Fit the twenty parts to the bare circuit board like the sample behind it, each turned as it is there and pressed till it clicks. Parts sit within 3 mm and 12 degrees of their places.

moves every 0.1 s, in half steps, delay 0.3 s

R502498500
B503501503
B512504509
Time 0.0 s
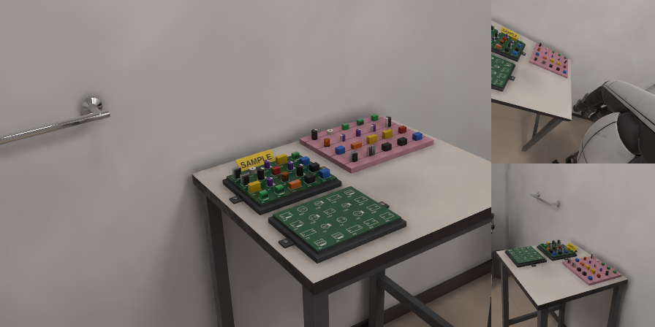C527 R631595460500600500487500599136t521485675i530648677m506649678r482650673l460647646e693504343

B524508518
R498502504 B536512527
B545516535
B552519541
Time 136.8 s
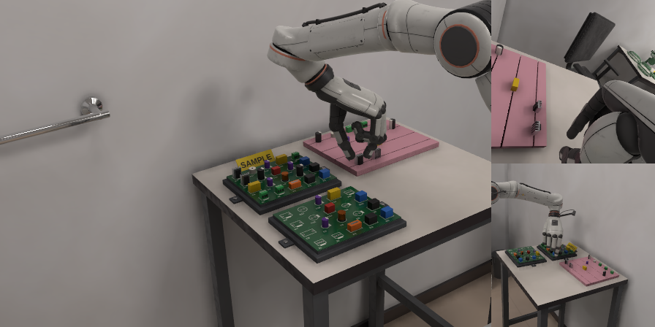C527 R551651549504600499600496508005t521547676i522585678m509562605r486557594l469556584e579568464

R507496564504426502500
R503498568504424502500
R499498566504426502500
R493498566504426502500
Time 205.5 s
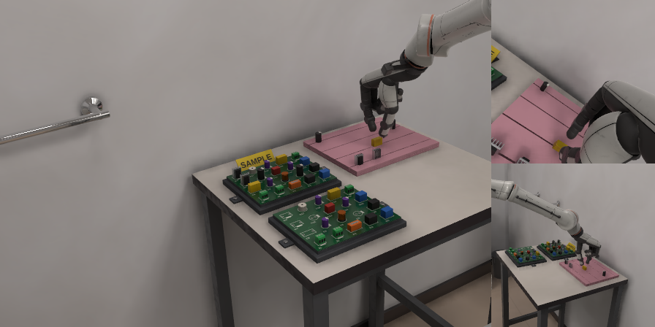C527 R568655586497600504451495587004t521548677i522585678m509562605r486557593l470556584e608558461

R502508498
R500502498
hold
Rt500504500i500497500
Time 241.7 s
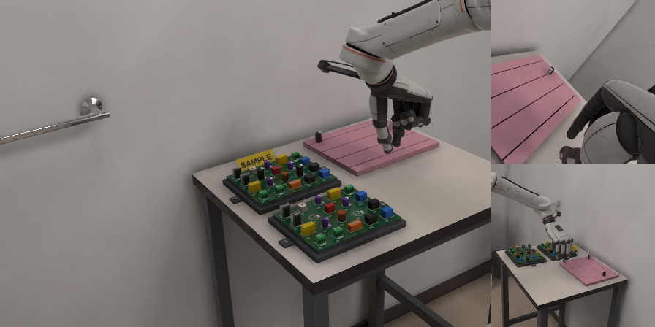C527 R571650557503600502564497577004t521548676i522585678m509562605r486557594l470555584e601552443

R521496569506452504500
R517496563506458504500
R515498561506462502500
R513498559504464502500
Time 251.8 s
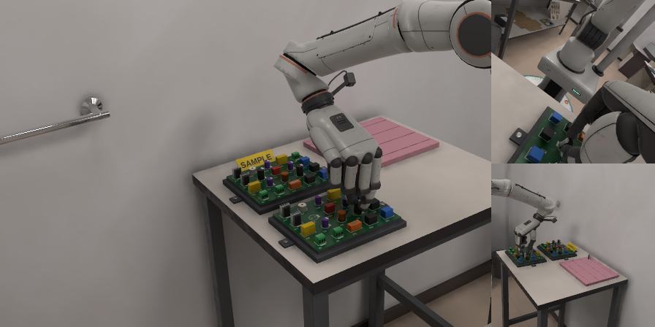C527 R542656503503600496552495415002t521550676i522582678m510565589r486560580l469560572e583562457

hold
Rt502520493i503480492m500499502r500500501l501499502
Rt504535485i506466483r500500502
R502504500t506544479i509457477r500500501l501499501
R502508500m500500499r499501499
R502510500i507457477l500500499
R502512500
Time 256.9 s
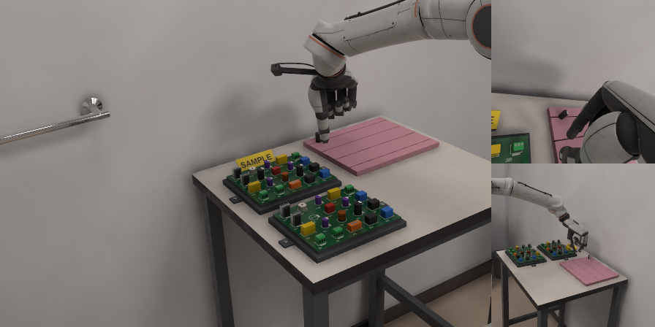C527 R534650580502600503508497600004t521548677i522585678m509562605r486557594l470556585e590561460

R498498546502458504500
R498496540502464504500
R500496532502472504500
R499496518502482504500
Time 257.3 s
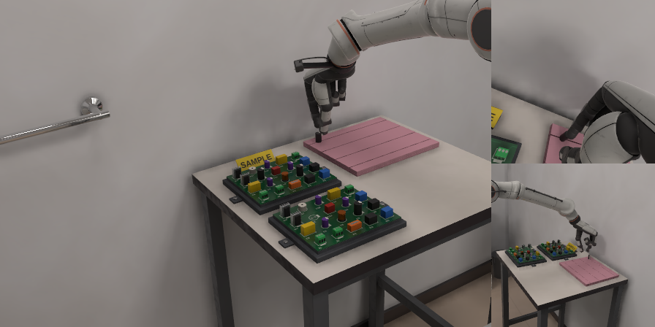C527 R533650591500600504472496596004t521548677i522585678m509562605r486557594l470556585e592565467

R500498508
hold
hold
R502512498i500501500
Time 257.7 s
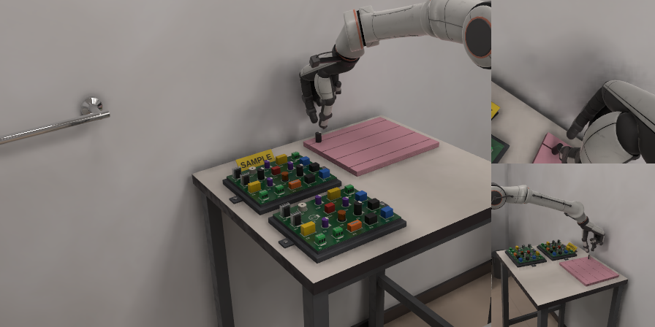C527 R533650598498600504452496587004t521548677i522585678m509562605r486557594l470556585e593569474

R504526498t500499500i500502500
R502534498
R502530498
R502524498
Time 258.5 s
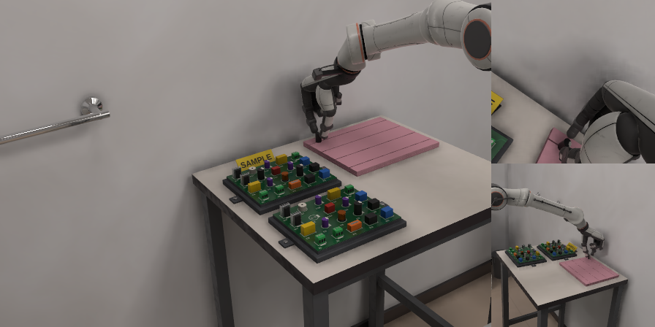C527 R533658598497600504451495587006t521547677i522586678m509562606r486557594l470556585e593570475

Rt500506500i500495500
Ri500495500
Rt500501500i500498500
Rt501505498i501495498m500500499r500500498l500500499
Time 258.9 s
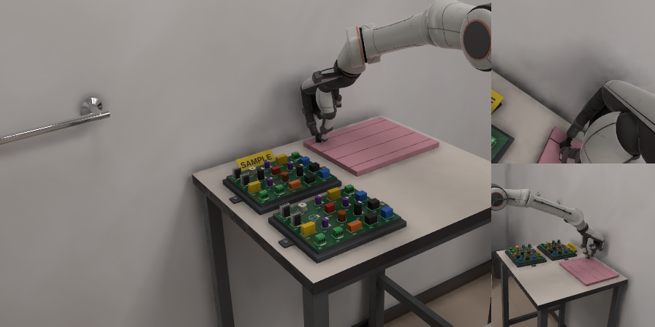C527 R533659598497600505451495587005t521547677i522586678m509562606r486557594l470556585e593571475

Rt501509497i502490497m500499495r500500496l500500496
Rt501512496i502489496r500500496l501500496
Rm500500495r500500496l501501496
Ri502489496m500500495r500500496l501501496
Rt501512497r500500496
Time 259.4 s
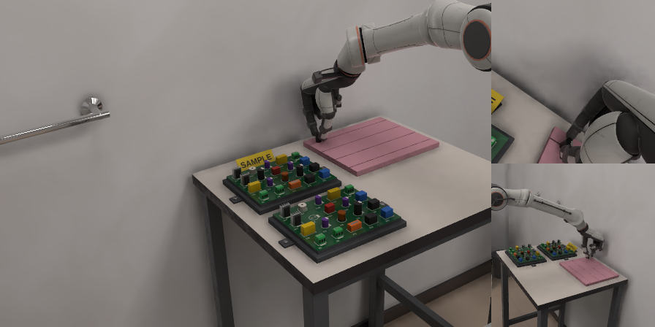C527 R533659598497600505451495587001t521550677i523583678m509562604r486557592l470556583e593571475

Rm500500496r500501496l500501497
R502494500i501489497m500500496r500501496l500501497
R502482500
R502466496m500500496r499501496l500501497
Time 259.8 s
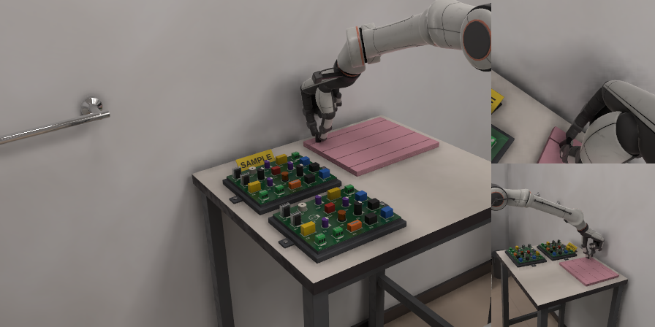C527 R533659598497600505451495587000t521550676i523582678m509562598r486557587l470557578e593571475

R499450484m500500496l500501497
R496444464
R492458426m500501497r500502498l500501499
R489480394
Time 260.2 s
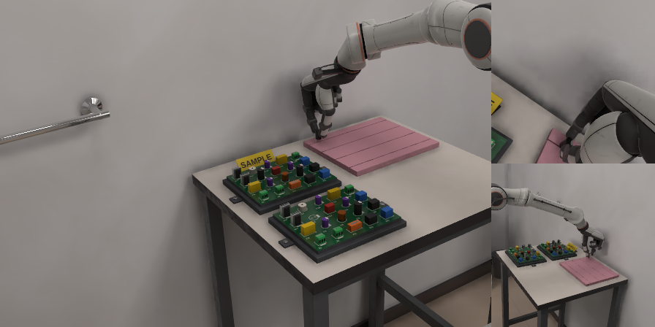C527 R533656598497600505451495587000t521551677i523583678m509562593r486558583l470558575e593570475

R486494381
R486498379
R486500377
R486500375
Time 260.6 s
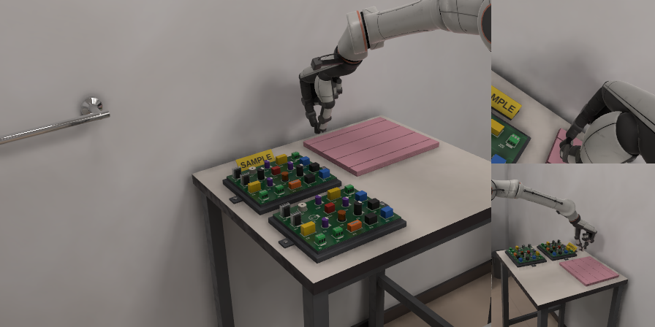C527 R531647583497600505452494587001t521551677i523583678m509563589r486560580l469559573e596560462

R486500379
R486500377
R486500377
R486500377
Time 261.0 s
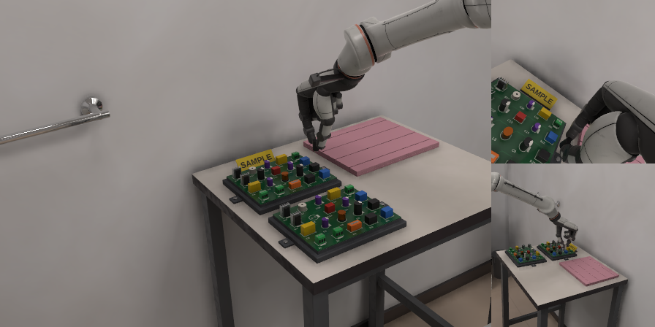C527 R527647557497600506452493587001t521551677i523583678m509563589r486560580l469559573e601552443

R486500377
R486500379
R489502388
R490508408
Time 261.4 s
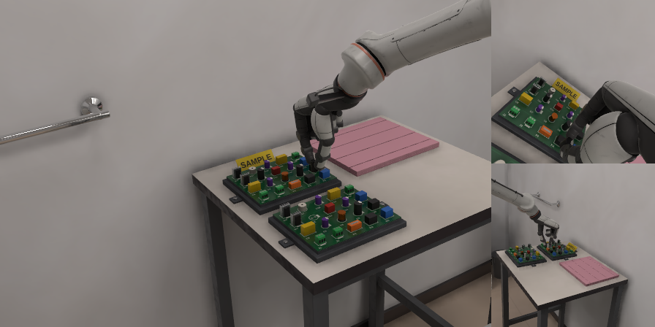C527 R524647531497600506452493587001t521551677i523583678m509563589r486560580l469559573e609548427

R493522434
R496532462496500500500
R497532482
R500524494
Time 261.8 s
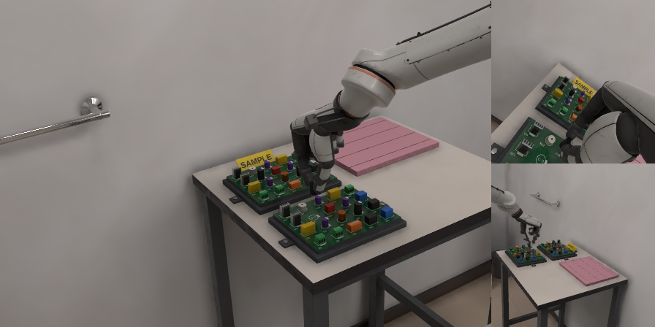C527 R521647508497600506452493587001t521551677i523583678m509563589r486560580l469559573e619547418

R500512500
hold
hold
hold
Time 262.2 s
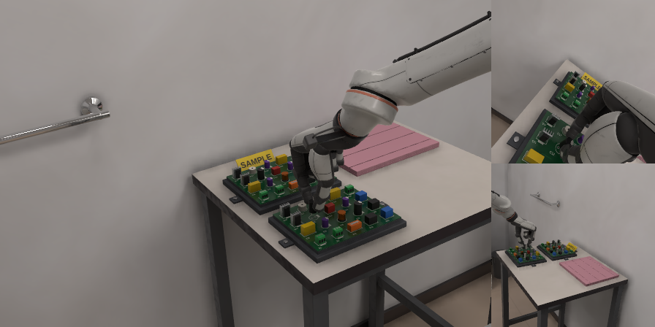C527 R520654502497600505452494587001t521551677i523583678m509563589r486560580l469559573e619547418

hold
hold
R502500502
hold
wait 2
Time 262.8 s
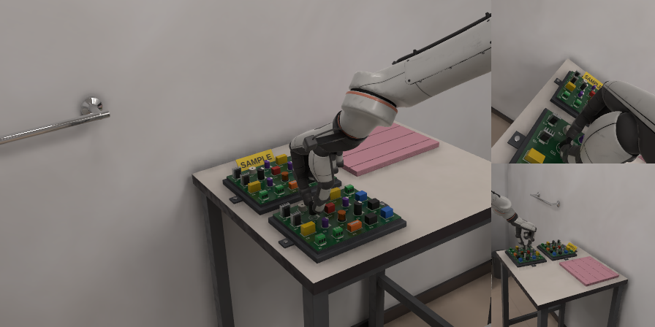C527 R520654502497600505452494587001t521551677i523583678m509563589r486560580l469559573e618547418

hold
R504500498500502500500
R504502498
R502504500
R500504500
R502504500
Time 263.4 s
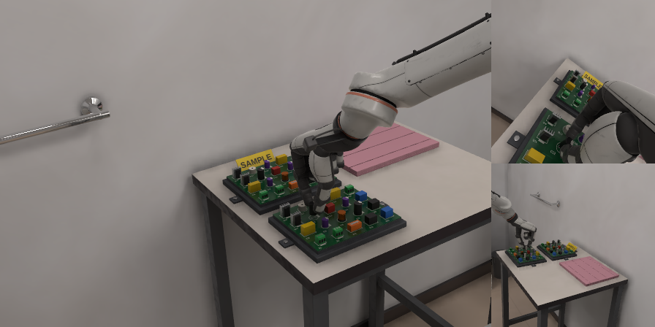C527 R520655502497600504452495588001t521551677i523583678m509563589r486560580l469559573e618547418

R502504500
R502504500
hold
hold
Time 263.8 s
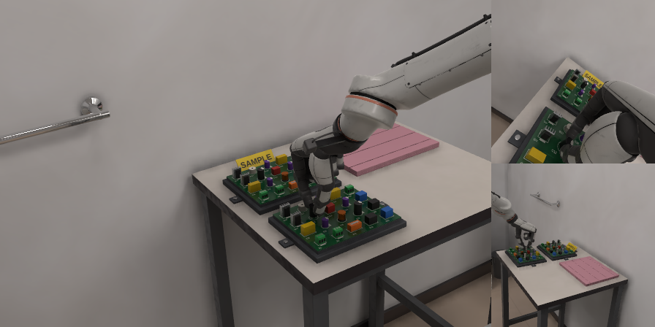C527 R520656502497600504452495588001t521551677i523583678m509563589r486560580l469559573e618547419

hold
Rt503523492i504478491m500500502r500500501l501499501
Rt505538483i507463482r500500502l501499502
R502504500t507547477i509455476r500500501l501500501
R502508500m500501500r499501499l500500499
R502510498i509455476m500501499l500501499
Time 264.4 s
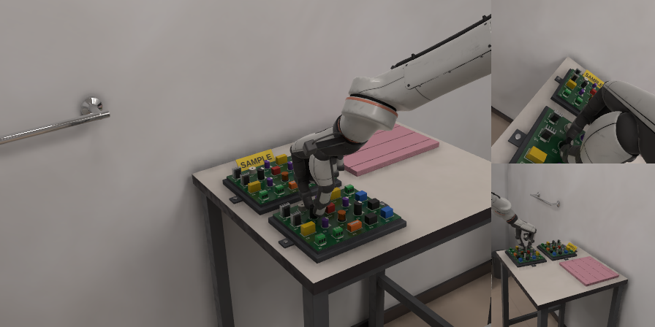C527 R520656502497600505452495588001t521551677i523582678m509563589r486560580l469559573e617547419

R504514498
R504518498m500500499r500501499
R504520496
R504522496
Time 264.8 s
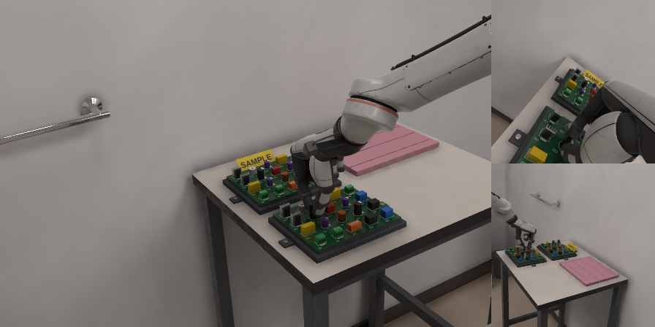C527 R520657502496600505452494588000t521552676i523582678m509564590r485561580l469559573e617547419

R504520498
R502514500
R502508500
R502500502
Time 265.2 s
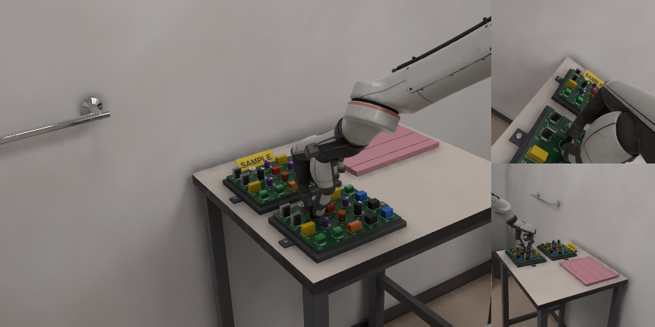C527 R520657502496600505452493588000t521553676i522582678m510564590r486561580l469560573e617547419

R500492502
hold
R500492500t505541481i508458479m500500499r500500499l501500499
Rt506546477i509455476
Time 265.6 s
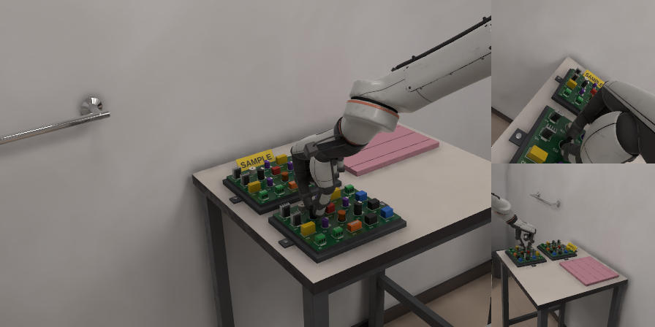C527 R520657502496600505452494588000t521553676i522582678m510564590r486561580l469560573e617547419

hold
Rt504536485i506464484
R500494500t501512496i502487496
R500496500t500499500i500501500l500500501
Rt500499500
R502498500t500499500i499502500
Rt501499499i500502499
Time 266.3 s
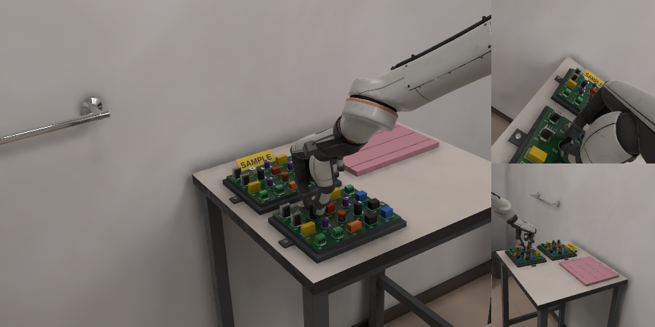C527 R520657502497600505452494588001t521551676i523582678m510564589r486561579l469560572e617547419

Rt501499499i500503499
Ri500502500
R502500500i499500501
R502490500i500499500
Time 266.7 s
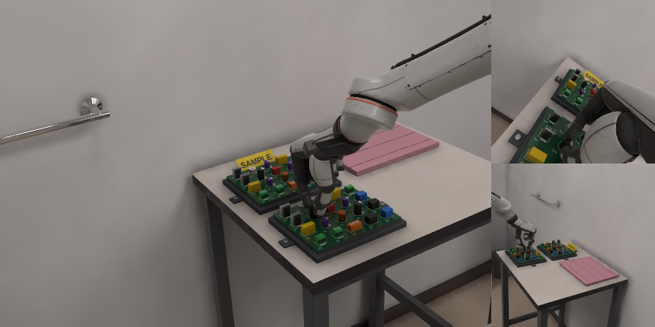C527 R520656503497600505452494588005t521548676i523585678m510564589r486561579l468560573e617547419

R502474500t500499501m500501504r500499502l500499502
R502450498i500499500m500499506r500499505l501497506
R502432496m500496508r500498505l501498505
R501418480t500493500i498507500m499499506r500497509l502496505
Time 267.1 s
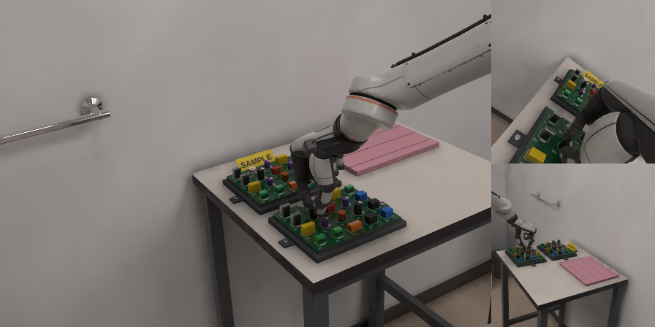C527 R520655503497600505452494588006t521548676i523586678m510564589r486561579l468560573e618547419

R500412454t500488500i499512500m499500504r500498507l501498504
R498426426t500483500i499517500m499500503r500501505l501498504
R497452404t500482500i499518500m500500503r500500503
R499478392t500484500i499516500m500500503r500500503l501500502
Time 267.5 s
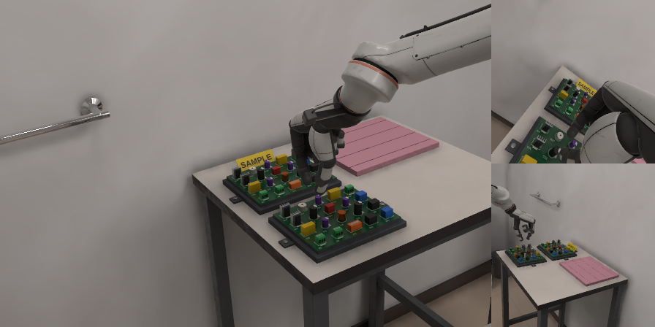C527 R520640499496600505453494588010t521544677i522589678m509562597r486558588l469555579e623548415

R498492384498500498500i500510500m500500503l501501502
R499500392m500500505r500499502
R498502412
R499502434l500500501
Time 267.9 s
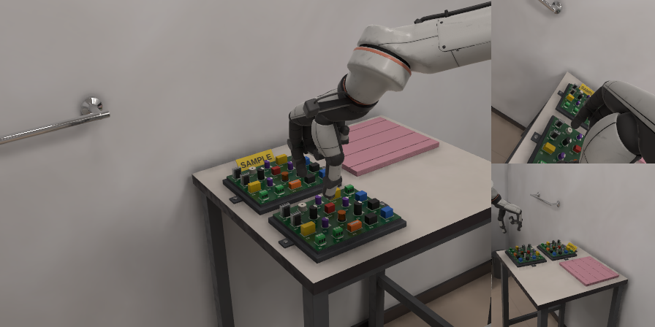C527 R519630479496600506453493588042t521523677i521611678m509562601r486558593l470555583e636550412

R500504454
R501502474
R502500490
R500500498
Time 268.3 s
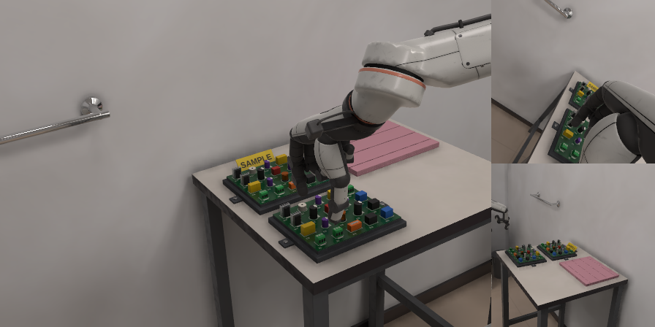C527 R518630461496600506453493588046t521520677i521613678m509562605r486557594l470555584e642551416

hold
hold
hold
hold
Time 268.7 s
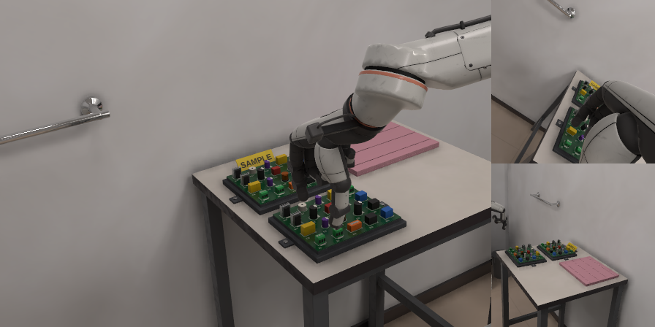C527 R518631459497600505453494588047t521520677i521613678m509562605r486557594l470555585e642551417

hold
hold
hold
hold
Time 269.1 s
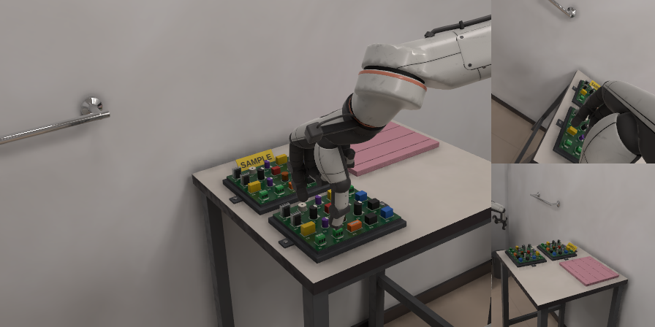C527 R518631459497600505453494588047t521520677i521613678m509562605r486557594l470555585e642551417

hold
hold
hold
hold
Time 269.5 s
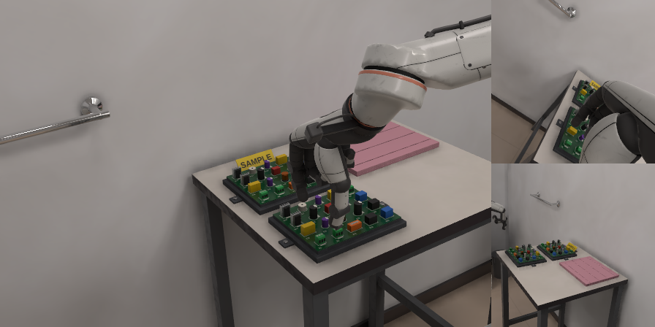C527 R518631459497600505453494588047t521520677i521613678m509562605r486557594l470555585e642551417

done
